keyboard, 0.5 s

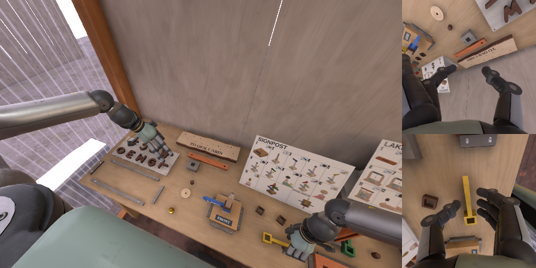R 369 771 103, -2 100 -6, -35 -6 -93, 30, tips 0 -25 145, 23 23 146, 0 23 146, -23 23 146. L -179 552 467, 47 87 16, -39 4 92, 49, tips 0 35 145, 23 -102 129, 0 -32 146, -23 -101 131. Base. Camera 834, 0 73 69, 100 0 0

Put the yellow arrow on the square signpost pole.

R> a2 f37 w1 x7 thumb 0 3 -1 index 0 -2 0 middle 0 -2 0 ring 0 -2 0
